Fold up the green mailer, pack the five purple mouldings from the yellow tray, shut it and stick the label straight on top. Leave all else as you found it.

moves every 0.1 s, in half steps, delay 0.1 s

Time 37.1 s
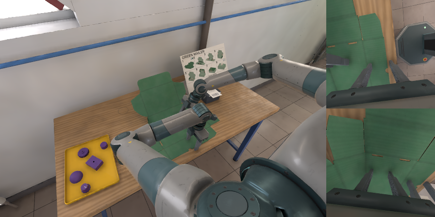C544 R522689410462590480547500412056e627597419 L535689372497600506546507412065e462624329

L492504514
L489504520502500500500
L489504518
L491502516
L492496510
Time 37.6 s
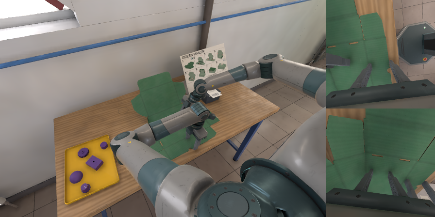C544 R522689410462590480547500412056e626597419 L534690374498600505546505411066e462623329

L492488510
L492478512
L490468514
L489460516
L488456521504500501507
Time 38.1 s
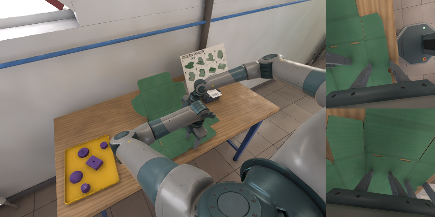C544 R522689410462590480547500412056e627597419 L534688374498600505546505411068e462622329

L488462521
L491474516
L501496496502500502500
L507514484
L513534473507500503500
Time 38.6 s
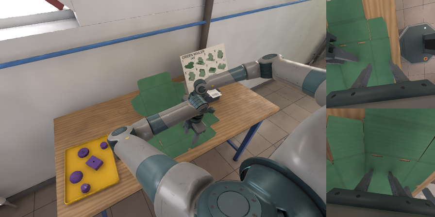C544 R522689410462590480547500412056e627597419 L532682377497600507546507411065e461619331

L515542471507500505500
L512534477
L506520487505500503500
hold
hold
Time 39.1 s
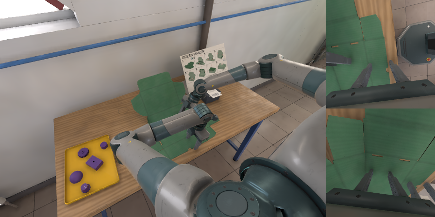C544 R522689410462590480547500412056e627597419 L535688373495599510546512412065e462623329

hold
hold
R505534493 L500504498495500497500
R507536493 L500508498491500494500
L498512500491500494500
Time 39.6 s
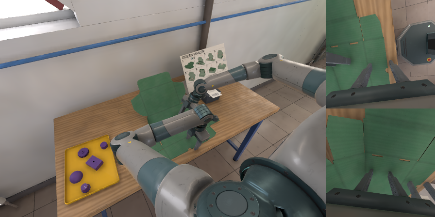C544 R522689410462590480547500412056e627597419 L535688373495599510545511412065e462624328

L496514503
L495510507
L495506507
L490504514
L488504521
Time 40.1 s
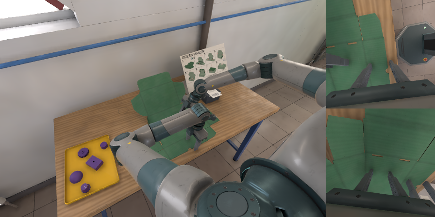C544 R522689410462590480547500412056e627597419 L534690373498600506546506411066e462624328

L488504521502500502500
L491502516
L494498511
L494490509
L492478512
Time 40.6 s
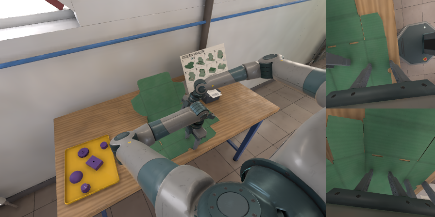C544 R522689410462590480547500412056e627597419 L534690375498600505545505411067e462623328

L492466514
L489460518
L488458521
L488462521502500502506
L489474518
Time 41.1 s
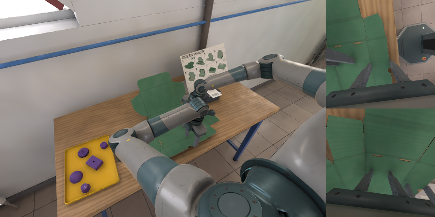C544 R522689410462590480547500412056e627597419 L533684376498600505545505411068e461621330

L494494509507500503500
L501514496509500504500
L507532484511500506500
L510540478511500506500
L509534482509500504500
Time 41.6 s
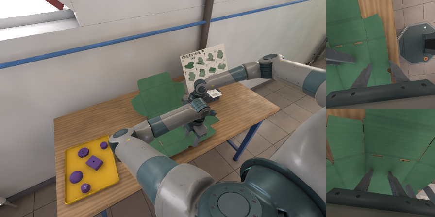C544 R522689410462590480547500412056e627597419 L533685375496600508545509411065e461621330

L506520487
hold
hold
hold
hold
hold
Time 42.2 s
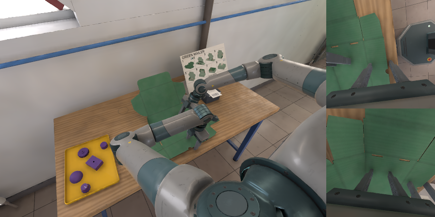C544 R522689410462590480547500412056e627597419 L534688373495599511545512412064e462624328

hold
hold
L500502500
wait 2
L501504496502500500486
L503506493502500502500
L498506500
L494504511502500502500
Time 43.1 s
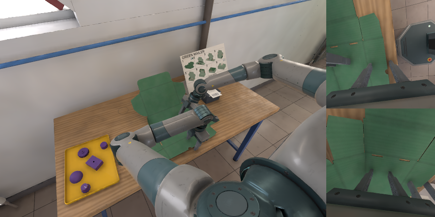C544 R522689410462590480547500412056e627597419 L535689372495599512545513412064e462624328

L492496514509500504500
L492486514516500507500
L492472514525500512500e498486511
L491460516529498515500
L489448520533498516500
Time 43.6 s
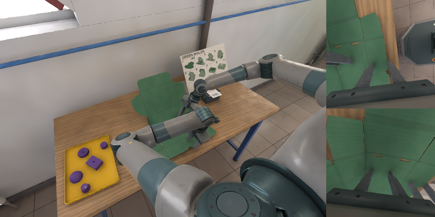C544 R522689410462590480547500412056e627597419 L534687373491598518544520413052e462624328

L487444527535498516500
L482444534531500515500
L479450540527500511500
L476458545517500505500
L474468547510500498500
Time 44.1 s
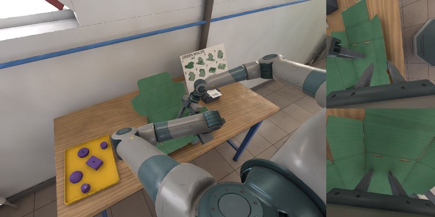C544 R522689410462590480547500412056e627597419 L532678377482591536541541419052e463620332

L472476548499500492500
L472480548492500487500
L471488552489500484500
L469494554493500483500
L466502559497500486500
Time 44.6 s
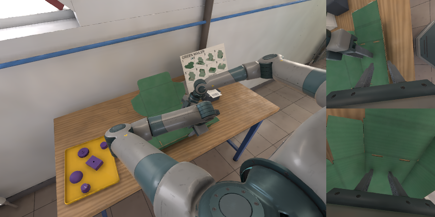C544 R522689410462590480547500412056e627597419 L528673385487592536543538418051e458615331

L466510559502500489500
L468518557
L471526552
L475528543
L480528534
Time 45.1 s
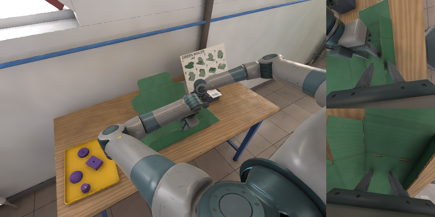C544 R522689410462590480547500412056e627597419 L523675396494594534546533418050e454614329

L486520523
L492510512
L499496496
L507482480
L514472465
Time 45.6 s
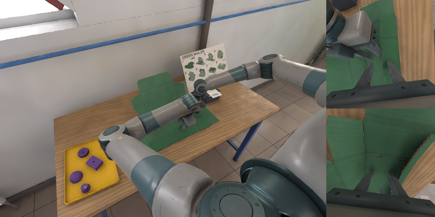C544 R522689410462590480547500412056e627597419 L521678399494594534546533418051e455614329

L522470453500500502500e499490504
L525478447499500506500
L527488446496500509500
L528494444496500509500
L529496446496500509500
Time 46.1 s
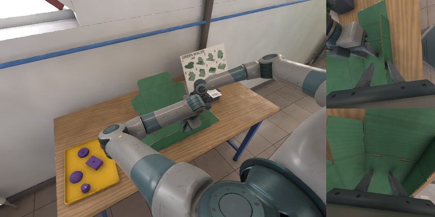C544 R522689410462590480547500412056e627597419 L525673391492594534545534418050e455613329

L521498460495500507500
hold
hold
hold
L500500498
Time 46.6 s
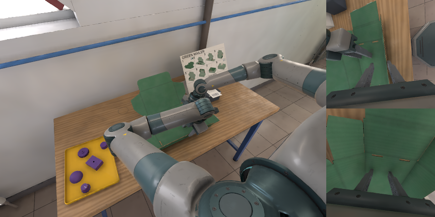C544 R522689410462590480547500412056e627597419 L529673384487594532544534417050e458615332

hold
L495496493500500498460
L477480466500500490460
L453466433500502480464
L428470406498506466500
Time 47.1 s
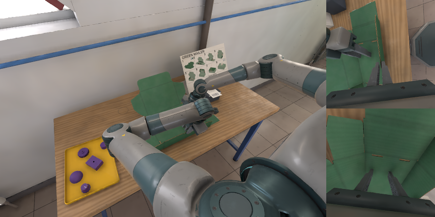C544 R522689410461590480547500412056e627597419 L528672381490594532544533416004e457614331

L404482389496506458500e365526295
R507536493 L399500384496508448500e379554240
L393512385496510444500e396544214
L385522395498510443500
L381532408498510443500
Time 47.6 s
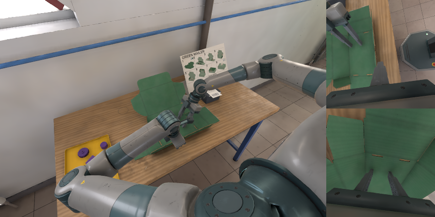C544 R522689410462590480547500412056e627597419 L510670360521593529547516413000e434619293

L384550432498508447500
L394566456500506455500
L423558478500502469500
hold
L481514497
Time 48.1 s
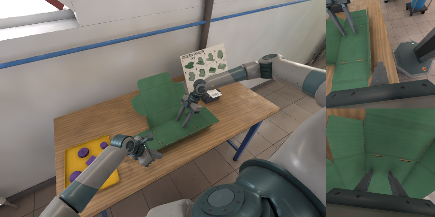C544 R522689410462590480547500412056e627597419 L490680349550583526545500411000e424613255

L496504501
L500502500500500500500
hold
hold
L490500524
R509534492 L478500549
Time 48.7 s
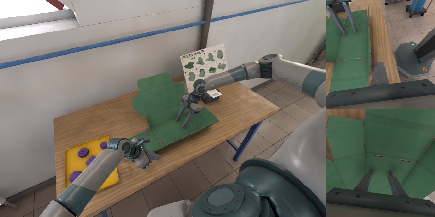C544 R522689410462590480547500412056e627597419 L489681348551582526546500411000e424612253

L470500571498502500500
L469498577
L486498566
L508498553500500500540
L536500540500500500540
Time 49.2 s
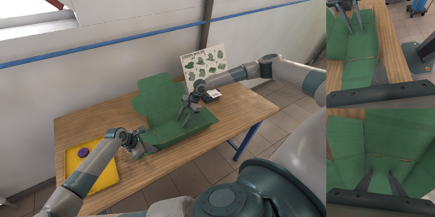C544 R522689410462590480547500412056e627597419 L484681360552582525545499411000e425615262

L553500535500500502540
L564500541500498502540
L571504546500500500522
L566506549
L559508544500500500469
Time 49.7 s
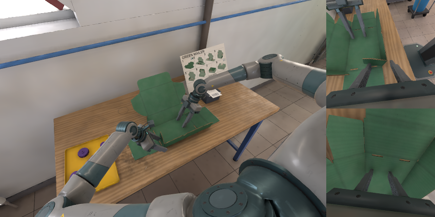C544 R522689410462590480547500412056e627597419 L495681369551582525545499411070e428619272

L547506532
L535508522502498502480
L518502509
L509500502500500500500
hold
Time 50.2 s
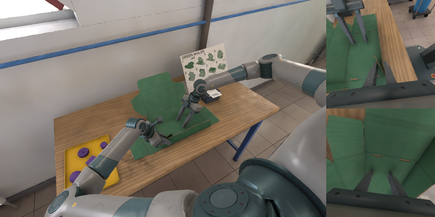C544 R522689410462590480547500412056e627597419 L502682374551582526545500411023e432623279

hold
L494500501
L486500499500500500514
L470496489
L458494479500500500534
